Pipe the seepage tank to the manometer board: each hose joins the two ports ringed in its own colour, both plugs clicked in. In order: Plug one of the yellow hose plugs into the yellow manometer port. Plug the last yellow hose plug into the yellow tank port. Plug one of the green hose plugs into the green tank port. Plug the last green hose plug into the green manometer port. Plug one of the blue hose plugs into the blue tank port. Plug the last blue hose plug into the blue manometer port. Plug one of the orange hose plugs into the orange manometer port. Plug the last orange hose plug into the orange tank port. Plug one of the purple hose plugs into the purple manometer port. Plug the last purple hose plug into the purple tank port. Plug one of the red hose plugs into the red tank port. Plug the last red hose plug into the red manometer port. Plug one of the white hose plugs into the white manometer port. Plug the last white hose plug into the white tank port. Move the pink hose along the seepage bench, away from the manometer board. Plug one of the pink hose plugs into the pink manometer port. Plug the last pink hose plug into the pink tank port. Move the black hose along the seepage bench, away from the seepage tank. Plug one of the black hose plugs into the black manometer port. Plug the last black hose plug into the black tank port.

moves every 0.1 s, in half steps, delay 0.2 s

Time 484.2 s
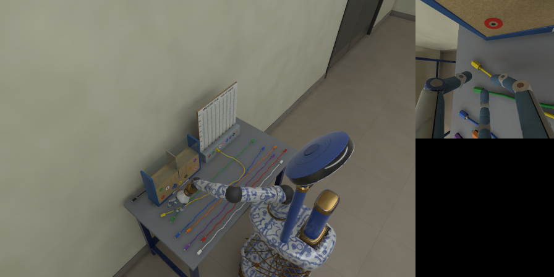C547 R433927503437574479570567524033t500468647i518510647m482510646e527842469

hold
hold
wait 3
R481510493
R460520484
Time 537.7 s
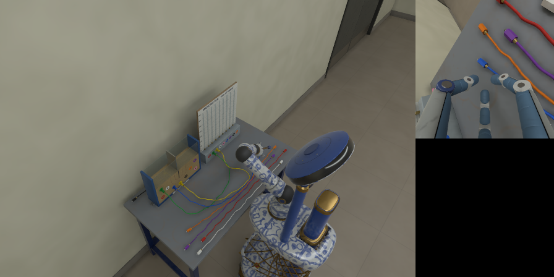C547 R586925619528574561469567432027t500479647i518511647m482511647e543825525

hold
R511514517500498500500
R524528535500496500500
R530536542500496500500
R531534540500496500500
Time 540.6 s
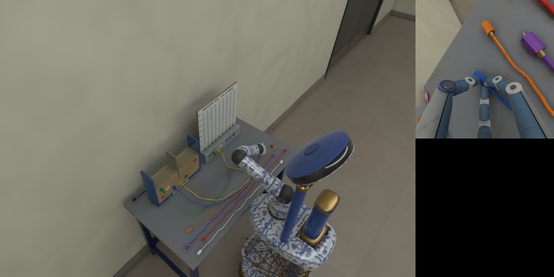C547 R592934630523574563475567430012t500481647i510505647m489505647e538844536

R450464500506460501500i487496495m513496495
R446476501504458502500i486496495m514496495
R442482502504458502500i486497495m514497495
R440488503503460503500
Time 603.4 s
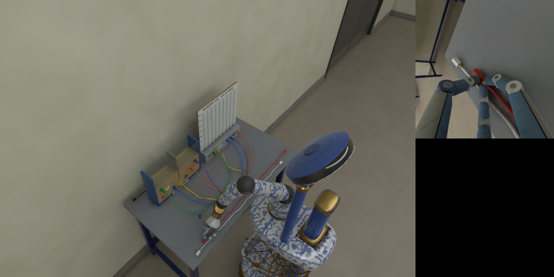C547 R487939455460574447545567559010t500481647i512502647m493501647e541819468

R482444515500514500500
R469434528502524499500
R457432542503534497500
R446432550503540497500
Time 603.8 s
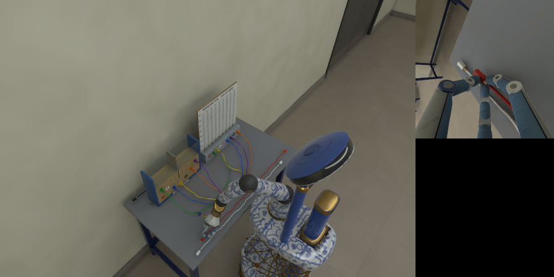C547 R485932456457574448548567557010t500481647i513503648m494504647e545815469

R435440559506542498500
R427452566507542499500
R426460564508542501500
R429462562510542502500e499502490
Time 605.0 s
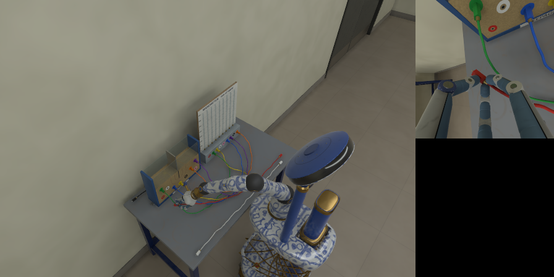C547 R445903494436576508577564504010t500481647i513504648m495504647e550812464

R459520535496542508500
R469558526498542507500
R474584519498542504500
R479590515498538504500
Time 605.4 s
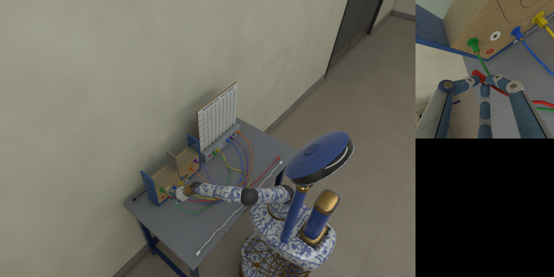C547 R434902504438574527570567476010t500481647i513504648m495504647e540832450

R482584515498534504500
R483568517497528503500
R481552518497520503500
R481536518498512501500
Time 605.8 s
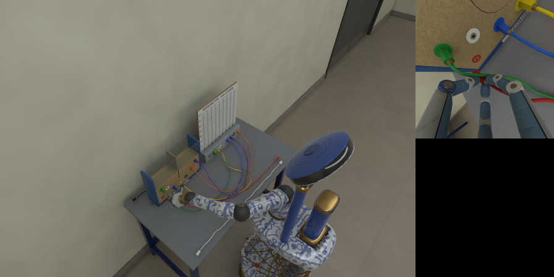C547 R430917507445573540561568459010t500481647i513503648m495504647e534850445

R486518514498506501500
R494508508
hold
R498504504
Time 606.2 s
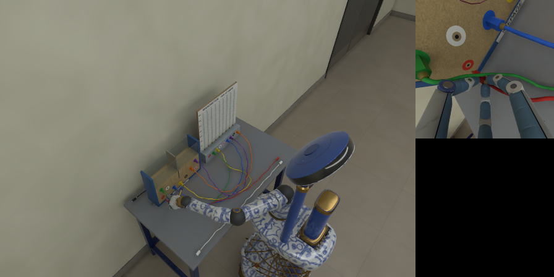C547 R427925510449573545555568452011t500481647i513503648m495504647e530861447

R498504504499500498500
hold
hold
R490502506493510495500
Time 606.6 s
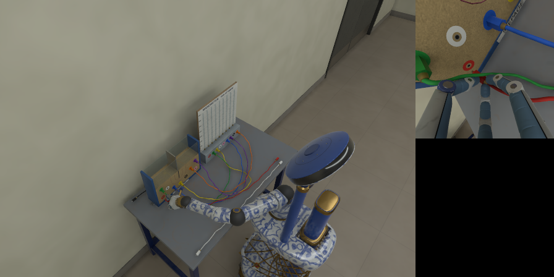C547 R427925511448572546554569452011t500481647i513503648m495504647e530862447

R482502510489518491500
R481502511488520489500
R482500513489516491500
R483502514494510492500
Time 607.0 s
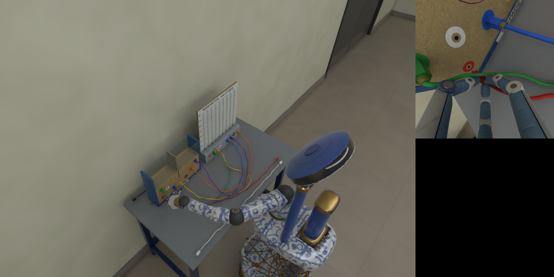C547 R425925511454575547552566446010t500482646i513503648m495504647e527866451

R486504514
R486504514
R486504517
R484506518
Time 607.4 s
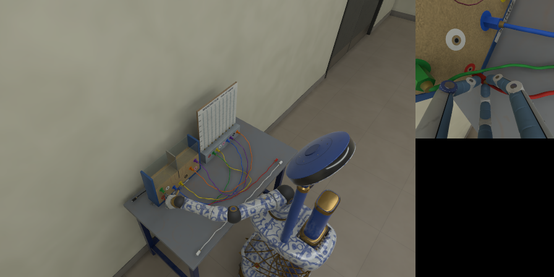C547 R423925512458576549549565441009t500484646i513503648m495504647e526868454

R483506520
hold
R487506519t500495501
Rt500491501
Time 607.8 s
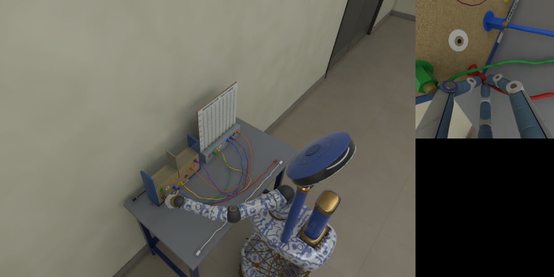C547 R422924513457575550548566442008t500485646i513504648m495505647e525869455

Rt500487501
Rt500485501
R487504519t500484501
Rt500487502
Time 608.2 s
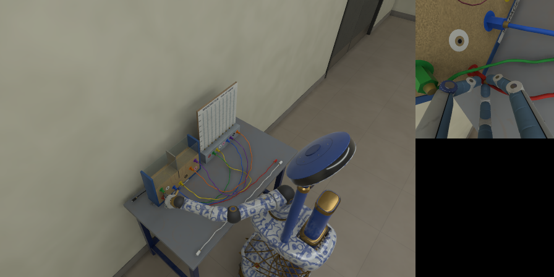C547 R422925513457575550547566442009t500483646i514504648m495505647e525870455

R492502515
R502500506
R512502498
R516502492t500509499
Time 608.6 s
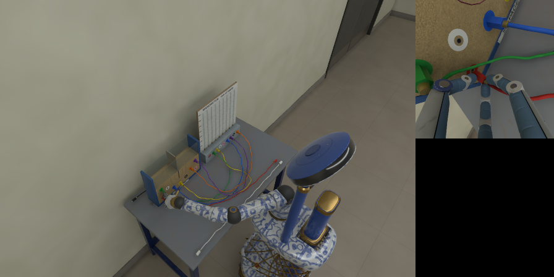C547 R422925512456574551547567443015t500474647i514504648m495505647e525870454

R515500493t500509499
R507500496
hold
hold
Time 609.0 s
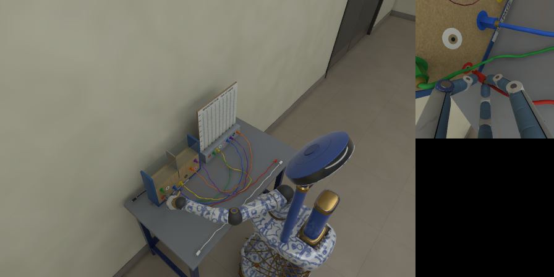C547 R425925510458576549549565442012t500479647i514504648m495505647e527867450

hold
hold
hold
hold
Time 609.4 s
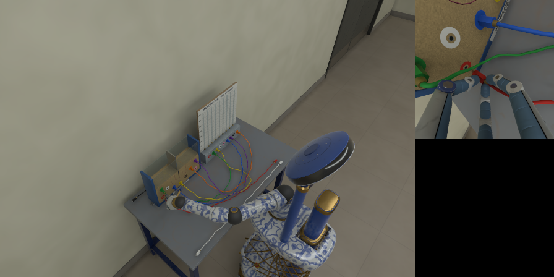C547 R426925510459578548550563441011t500480647i514504648m495505647e527867451

R495500507
R491498511
R487498513
R489498515
R489500512
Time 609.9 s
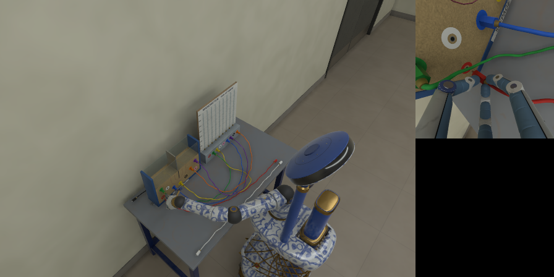C547 R425925511460578548550563441010t500482647i514504648m495505647e526867453

R489500512499498498500
R487500513
R486500514
R487502516
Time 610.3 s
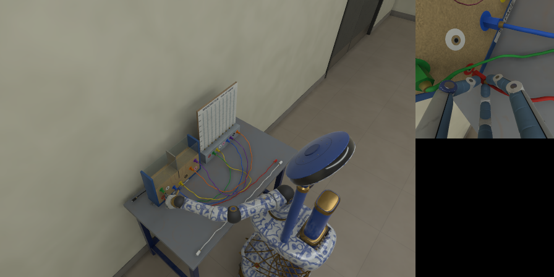C547 R423925512458576549550565442009t500483646i514504648m495505647e526868454

R487502516
R487502516
hold
hold
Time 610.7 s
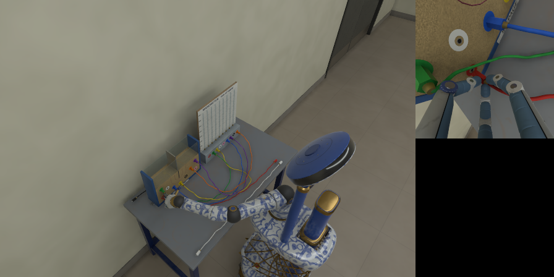C547 R422924512457576550549565442009t500484646i514504648m495505647e525869455

hold
R501502507
R510502499
R515502493
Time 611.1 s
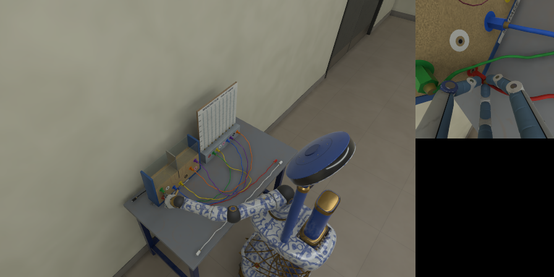C547 R422924513457575550548566443008t500484646i514504648m495505647e525869455

R517500489
R512500493
R507498496
R503498500
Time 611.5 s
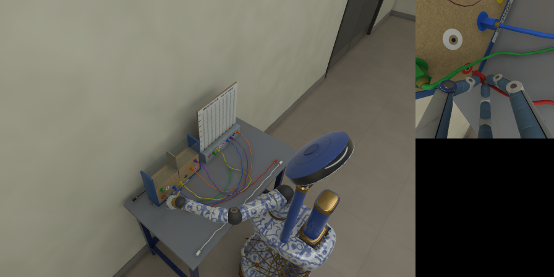C547 R426925510459577549550564442010t500481647i514504648m495505647e527867451

hold
hold
hold
hold
R497500505
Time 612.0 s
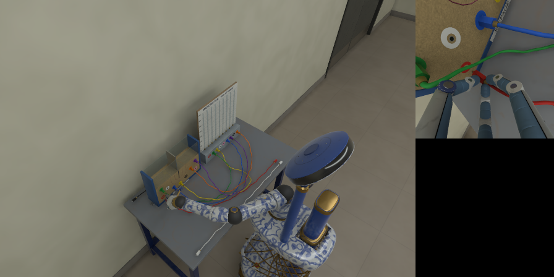C547 R426925510459578548551563441011t500481647i514504648m495505647e527866451

R491500511
R488498510
R488498510
R491500511497500500500
R491500511
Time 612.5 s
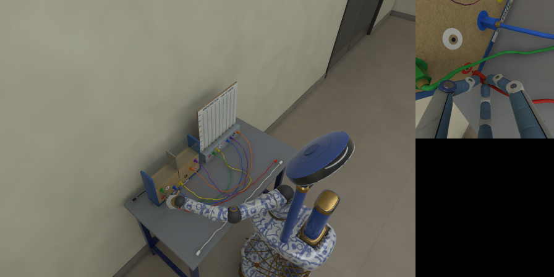C547 R425925511459578548551563441010t500482647i514504648m495505647e526867453

R491500511
R491498511
R491498511
R491500511
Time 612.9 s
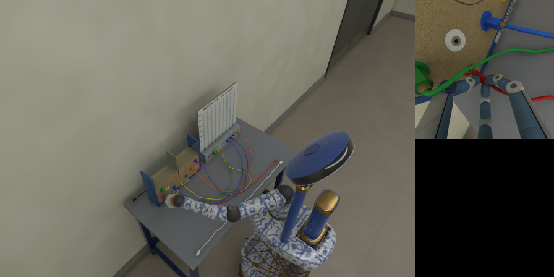C547 R423925512459578548551563441010t500482647i514504648m495505647e525868455

R494500508
R496498508
Rt500498500
hold
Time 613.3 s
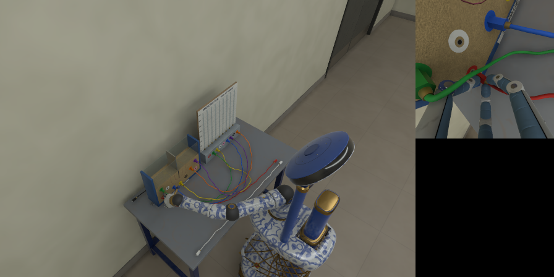C547 R422925513459578548551563441011t500482647i514504648m496505647e524868458

Rt500497501
hold
R498500507498500501500
R498500507506500510500t500498500
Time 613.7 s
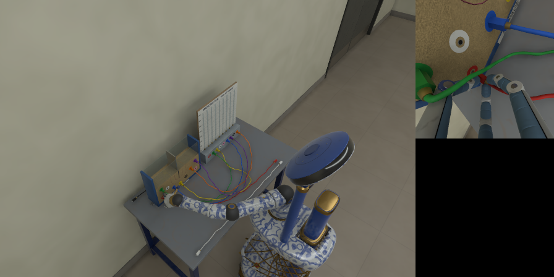C547 R422925513459578548551563441012t500480647i514504648m496506647e524868458

R499500506514500517500t500501500
R500500503518500521500t500502499
R501500502521500525500m517495490
R501500502522500526500m517494490
